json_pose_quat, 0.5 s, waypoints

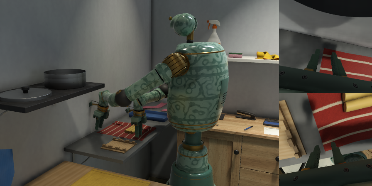R 293 135 35, 2 -2 -100, 1 -100 2, 31. L 573 141 41, 27 0 -96, 0 -100 0, 31. Base. Camera -454 1641 652, 43 -88 -21, -90 -44 0
{"right": {"position": [0.293, 0.135, 0.035], "rotation": [0.008, 1.000, 0.003, 0.008], "gripper": 0.031}, "left": {"position": [0.573, 0.141, 0.041], "rotation": [0.001, 0.991, -0.001, 0.134], "gripper": 0.031}, "base": [0.000, 0.000, 0.000]}

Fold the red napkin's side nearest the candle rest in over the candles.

{"right": {"position": [0.284, 0.137, 0.009], "rotation": [0.004, 1.000, 0.004, 0.007]}, "left": {"position": [0.563, 0.136, 0.012]}}
